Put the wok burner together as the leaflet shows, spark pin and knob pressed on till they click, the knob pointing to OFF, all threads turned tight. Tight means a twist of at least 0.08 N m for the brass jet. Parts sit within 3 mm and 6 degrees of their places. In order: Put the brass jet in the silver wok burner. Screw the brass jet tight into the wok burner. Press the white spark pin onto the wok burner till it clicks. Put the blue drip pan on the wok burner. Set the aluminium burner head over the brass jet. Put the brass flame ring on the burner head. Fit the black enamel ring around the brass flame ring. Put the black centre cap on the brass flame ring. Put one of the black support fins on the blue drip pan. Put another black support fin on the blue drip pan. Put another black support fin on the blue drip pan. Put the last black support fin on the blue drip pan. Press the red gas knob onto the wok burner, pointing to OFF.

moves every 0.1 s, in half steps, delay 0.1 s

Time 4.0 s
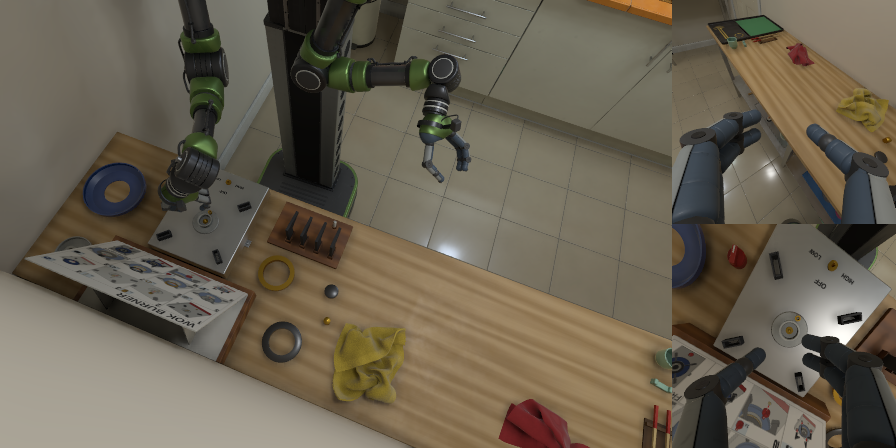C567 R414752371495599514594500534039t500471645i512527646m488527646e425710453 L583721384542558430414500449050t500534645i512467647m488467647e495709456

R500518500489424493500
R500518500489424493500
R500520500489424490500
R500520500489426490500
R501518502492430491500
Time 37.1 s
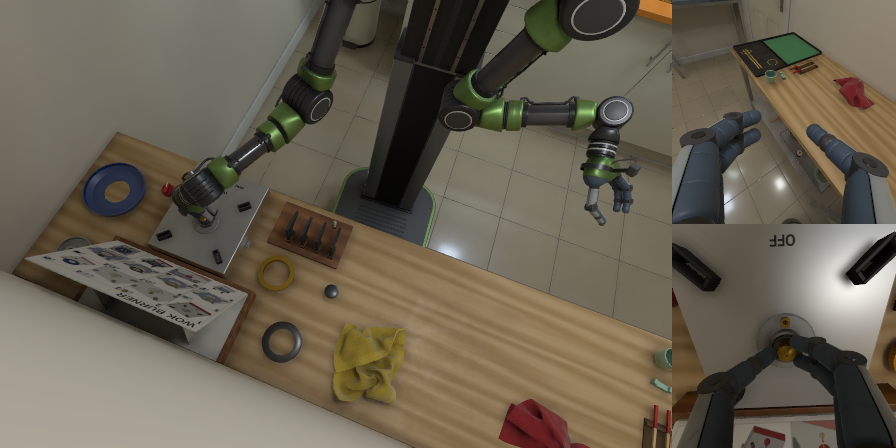C567 R415775374502600500598498478016t500483645i512514646m488517646e493708429 L680720356542557430414500449050t500534645i512467647m488467647e591709426

R496496500498390504500i500499500
R496496500498432504500
hold
hold
R501498502i500499500
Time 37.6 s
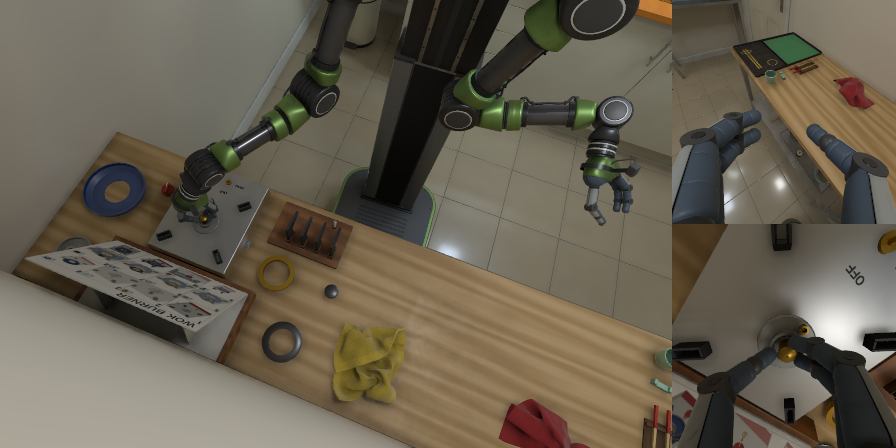C567 R415775373501600500590500545016t500483645i512514645m488518646e497711436 L680720356542557430414500449050t500534645i512467647m488467647e591709426

Ri500499500
Rt500500501i500501501m500501500
R503500501t500503501i500502501
R504502500500502500500
R504502500500504500500t500505500
Rt500505500
R504500502500504500500t500501499i500499499
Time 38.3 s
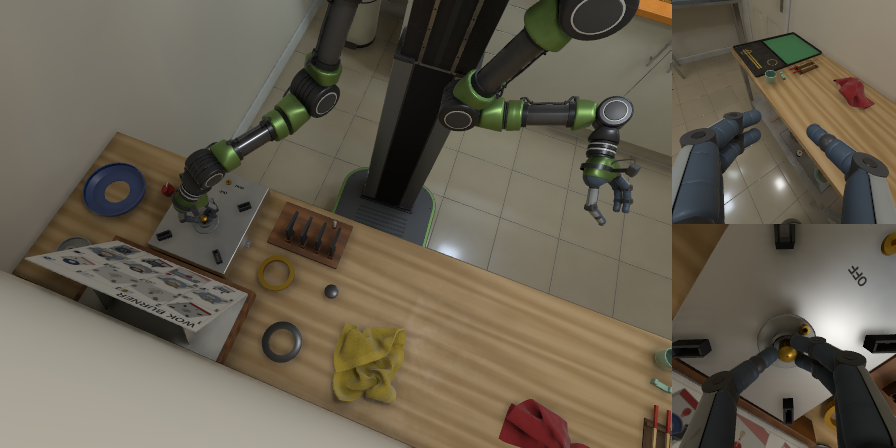C567 R415776373500600499589500545015t500485646i512516647m488519646e497711436 L680720356542557430414500449050t500534645i512467647m488467647e591709426

R504500502500506500500t500507497i500494498m500495499
R504500502500534500500t500513494i500489496m500490497
R504498502500572500500t500517492i500487495m500488496
R505498504500610500500i500489496
R505498504500634500500i500489496
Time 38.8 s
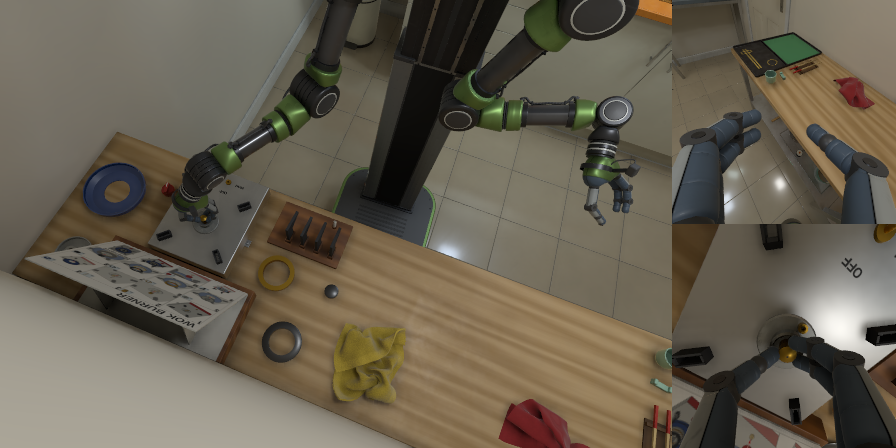C567 R415776373501600500595499531010t500487645i512513646m488515646e496711435 L680720356542557430414500449050t500534645i512467647m488467647e591709426

R504498502501648502500
R504498502501656502500
R504496502502658503500
R504496502502658503500
R504496500503658501500
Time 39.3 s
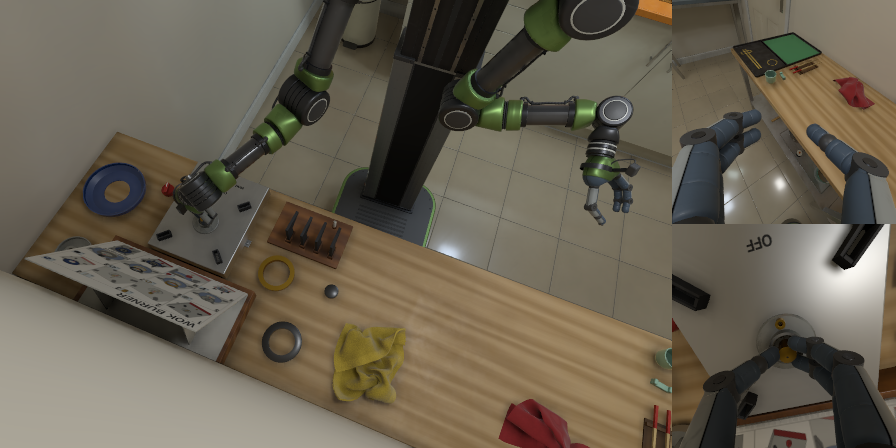C567 R415776374501600498580498440009t500488645i512513646m488515645e489705424 L680720356542557430414500449050t500534645i512467647m488467647e591709426

R504496500503658501500
R503496498502658499500
R502496499502658499500
R502496499502636499500
R500496500502592499500
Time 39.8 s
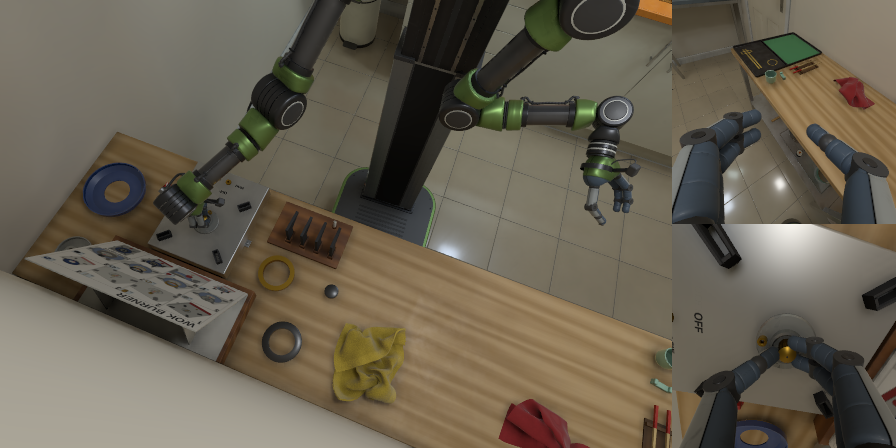C567 R416776374499600499486499401009t500487645i512513646m488515645e474693413 L680720356542557430414500449050t500534645i512467647m488467647e591709426

R500496500502548499500
hold
hold
hold
hold
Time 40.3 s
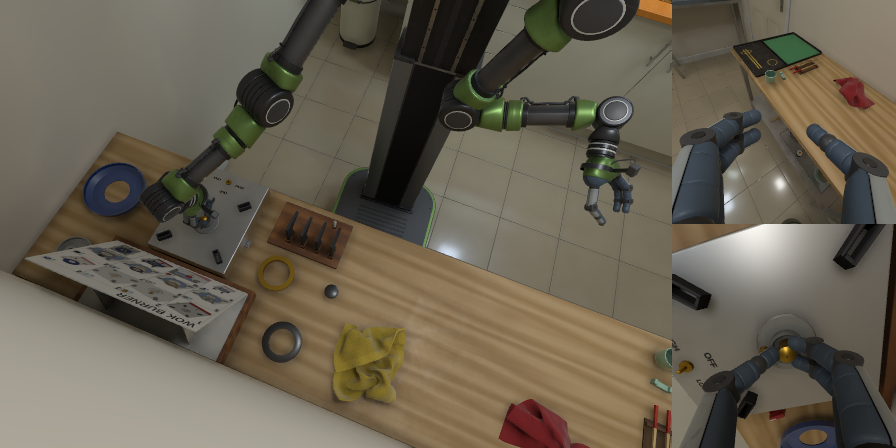C567 R416776374500600500449500414009t500487645i512513646m488515645e469689411 L680720356542557430414500449050t500534645i512467647m488467647e591709426

R496494500500496500500t500509496i500494498m500495498
R495494499498486501500t500501500i500499500m500499500
R493494500498446501500t500499500i500501500m500501500
R493496500498404501500t500498500i500503500m500503500
R494496501498368501500t500498499i500504500m500504500
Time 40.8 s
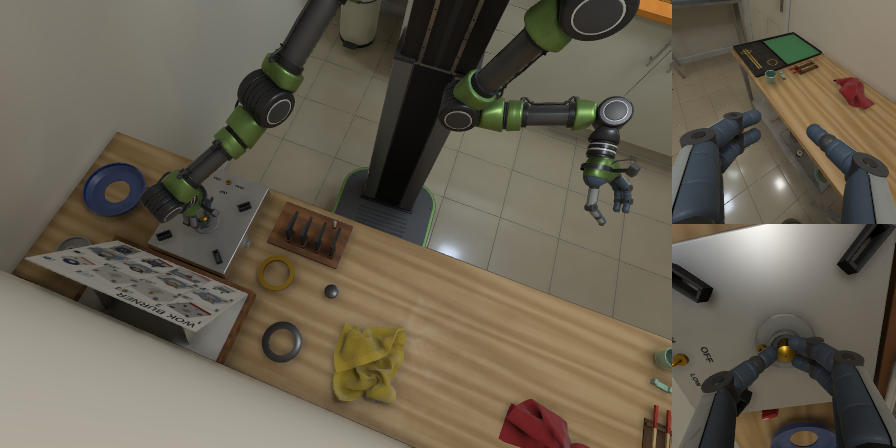C567 R416776374500600500461500408013t500484646i512514646m488515645e469689411 L680720356542557430414500449050t500534645i512467647m488467647e591709426

R496496500501352502500m500502500
R501496502502346503500m500499500
R501496502502344503500
R502498503502344503500
R502496503502344503500
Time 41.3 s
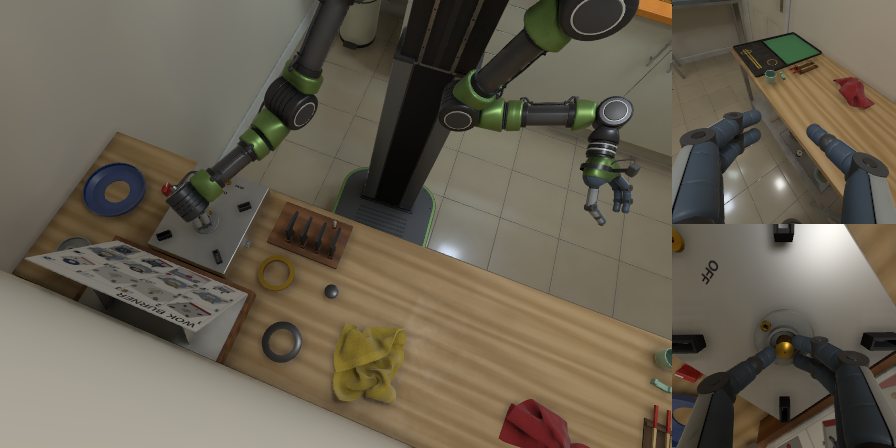C567 R414776373501600498556498417017t500483645i512517646m488516645e483701418 L680720356542557430414500449050t500534645i512467647m488467647e591709426

R502498503502344503500
R501498502502344503500
R499498503500350504500t500499500
R498496501498356504500t500498501m500502501
R497496499498390504500i500501500
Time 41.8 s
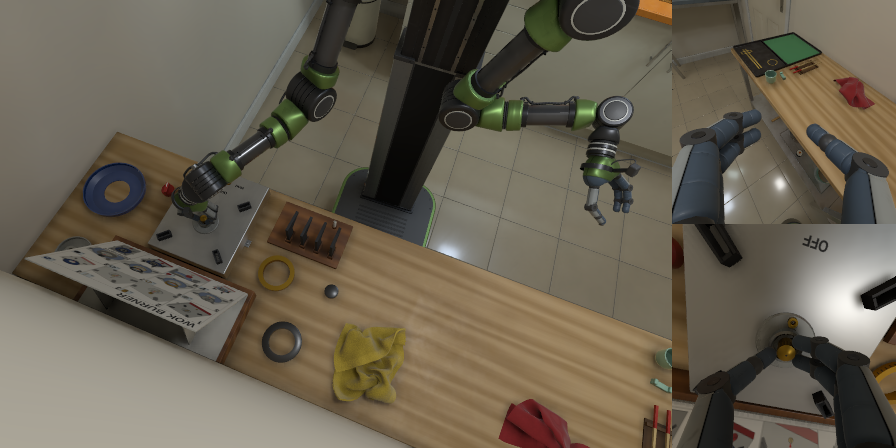C567 R415776373502600500600498508017t500483645i512518646m488516645e494709431 L680720356542557430414500449050t500534645i512467647m488467647e591709426

R497496499498432504500t500498501m500502501
hold
Rt500499500m500501500
Rm500501500
hold
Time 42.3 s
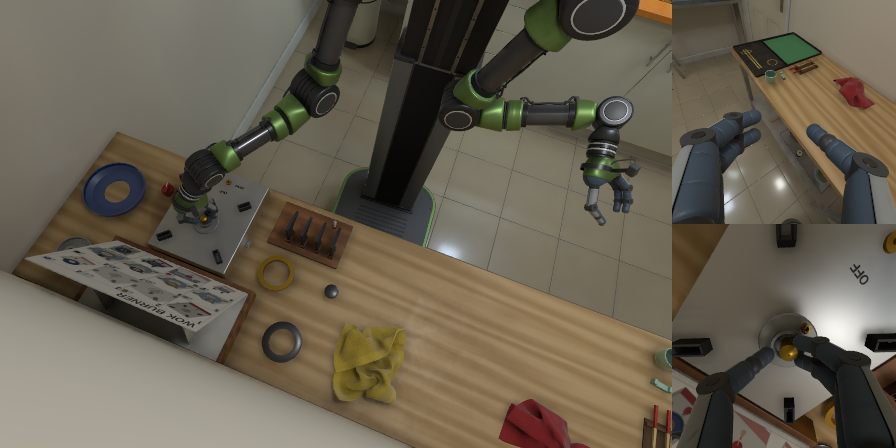C567 R414775373500600499589500545021t500481646i512518646m488518646e497711436 L680720356542557430414500449050t500534645i512467647m488467647e591709426

Rt500502500i500499500m500499500
R502498503t500505500i500496500m500496500
R505500504500502500500
Rt500505500i500496500m500501500
R504500502500504500500t500505500i500496500
R502500503500504500500t500503500i500496500m500502500
R502500503500506500500t500504498i500498499m500496499
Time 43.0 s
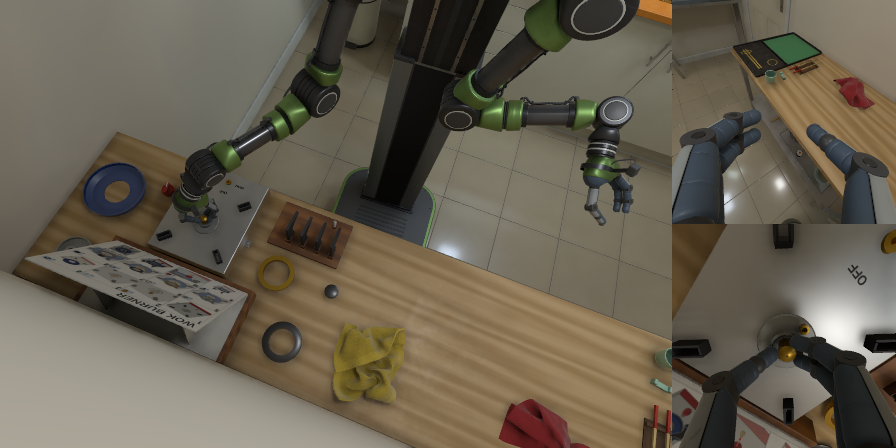C567 R415776373500600499590500545014t500486646i512515647m488518646e497711436 L680720356542557430414500449050t500534645i512467647m488467647e591709426

R504500502500534500500t500509496i500494498m500491498
R504500502500572500500t500514493i500490496m500487496
R504498502500610500500t500515492i500489495m500488496
R502498503500634500500t500516492
R502498503501648502500
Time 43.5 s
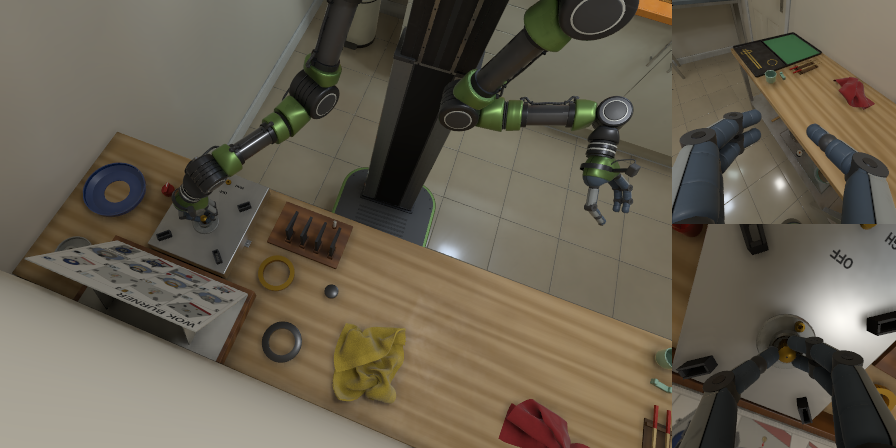C567 R415776373501600499599499516010t500487645i512512646m488515646e496710434 L680720356542557430414500449050t500534645i512467647m488467647e591709426

R502496503501654502500i500492497
R504496502502658503500
R503496501501658502500
R503496501503658501500
R502496499503658501500
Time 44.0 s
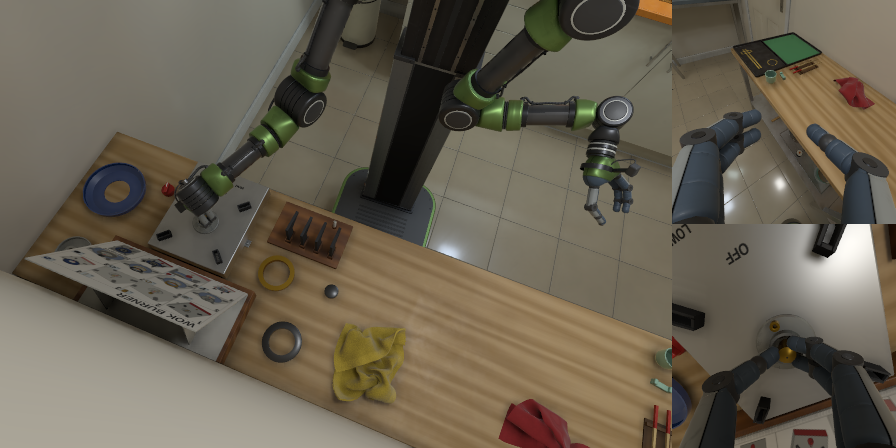C567 R415776374500600498565499424009t500487644i512512645m488515646e487704422 L680720356542557430414500449050t500534645i512467647m488467647e591709426

R502496499502658499500
R500496500502658499500
R500496500502636499500
R498496501503592498500
R498496501
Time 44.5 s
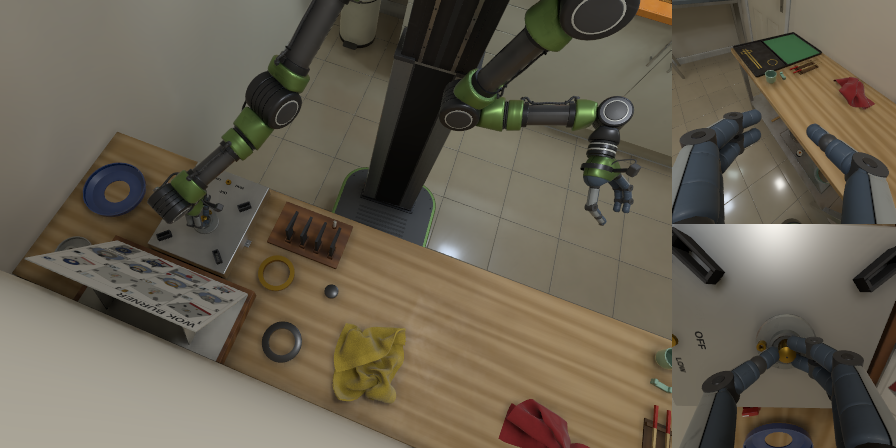C567 R416776374499600499468499405009t500487644i512512645m488515646e472691412 L680720356542557430414500449050t500534645i512467647m488467647e591709426

hold
hold
hold
hold
R496494500498498501500t500508497i500495498m500494498
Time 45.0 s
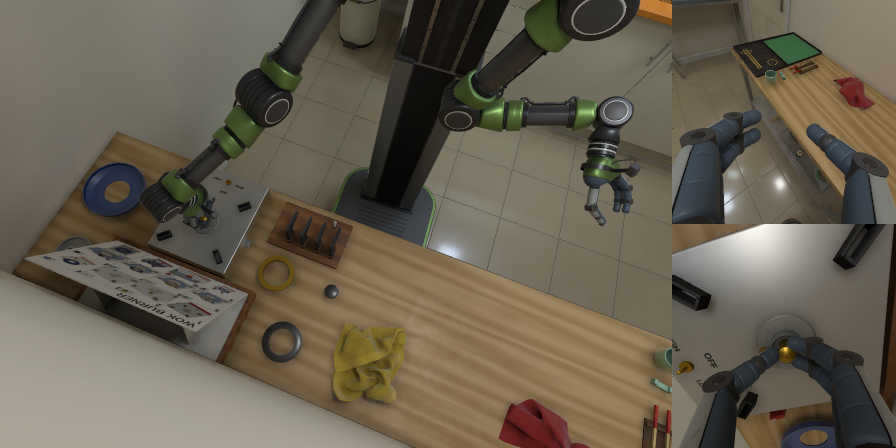C567 R416776374500600501449500414009t500487644i512512645m488515646e468688411 L680720356542557430414500449050t500534645i512467647m488467647e591709426

R494494501498486501500t500501500i500499500m500499500
R492494502498446501500t500499500i500501500m500501500
R492494502498404501500t500498500i500503500m500503500
R494496501498368501500t500498499i500503500m500504500
R497496502501352502500m500502500
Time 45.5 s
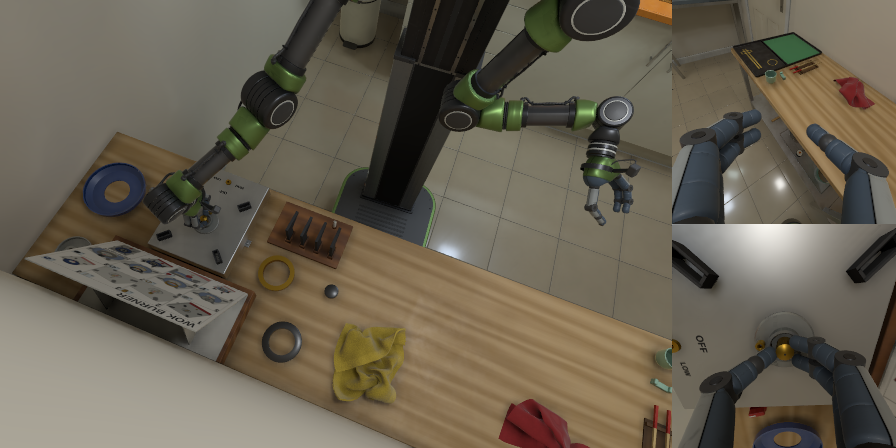C567 R415776374500600499477499403015t500484645i512515646m488516646e471690411 L680720356542557430414500449050t500534645i512467647m488467647e591709426

R499498503501346502500i500500499
R502496503502344503500
R502498503502344503500
R502496503502344503500
R499498503500344504500i500498499
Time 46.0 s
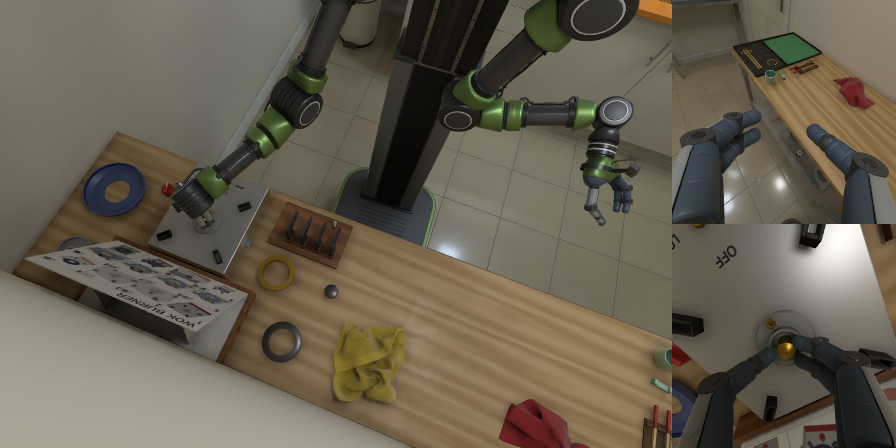C567 R415776373501600498572498431017t500483644i512517646m488518646e486703421 L680720356542557430414500449050t500534645i512467647m488467647e591709426

R499498503500344504500
R500498500500350504500i500498499
R500496500499356505500i500498500
R497496499498390504500i500499500
R496496500498432504500t500499500i500501501
